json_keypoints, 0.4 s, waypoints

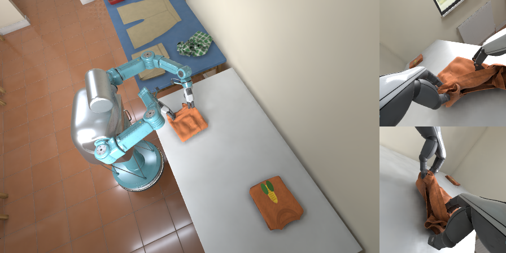R 438 53 837, 23 -10 -97, 58 -78 22, 61, tips 15 8 124, 21 85 126, 4 85 125. L 577 67 882, -9 -7 -99, -19 98 -6, 0, tips 17 -43 123, 21 -58 126, 3 -54 124. Base. Camera 596 -743 2118, -3 47 -88, 98 -17 -12
{"right": {"points": [410.1, 64.8, 953.4, 414.0, 84.7, 828.3, 461.6, 21.2, 846.2], "thumb": [15.4, 8.4, 124.1], "index": [21.1, 84.6, 125.6], "middle": [4.2, 85.0, 125.4]}, "left": {"points": [588.0, 75.4, 1001.6, 574.7, 76.3, 881.9, 578.4, 56.7, 883.0], "thumb": [16.8, -42.9, 122.6], "index": [21.0, -57.7, 126.0], "middle": [2.7, -53.9, 123.5]}, "base": [0.0, 0.0, 0.000]}

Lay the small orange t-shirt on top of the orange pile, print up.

{"right": {"points": [409.4, 67.3, 936.6, 414.6, 84.9, 811.3, 461.8, 21.9, 830.6], "thumb": [15.3, 8.8, 124.1], "index": [21.2, 84.2, 125.6], "middle": [4.2, 84.7, 125.4]}, "left": {"points": [588.1, 75.4, 1001.5, 574.8, 76.3, 881.8, 578.5, 56.6, 883.0], "thumb": [20.3, -74.9, 104.5], "index": [19.3, -30.2, 112.4], "middle": [4.3, -44.8, 118.8]}, "base": [0.0, -0.1, 0.000]}
